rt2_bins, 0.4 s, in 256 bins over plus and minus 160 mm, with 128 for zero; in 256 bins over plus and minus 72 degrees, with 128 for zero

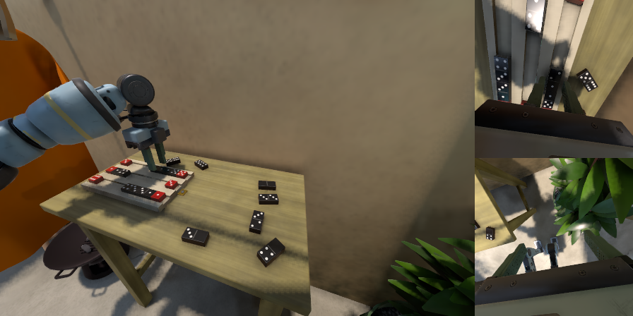R 484 -209 174, 0 0 -100, 0 -100 0, 110. L 601 420 45, 0 0 -100, 100 6 0, 32. Base. Camera 312 35 301, 80 33 -50, 38 -92 0

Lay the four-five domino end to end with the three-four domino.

0 128 128 128 128 128 128 0 157 98 134 128 128 109 152 128 128 128
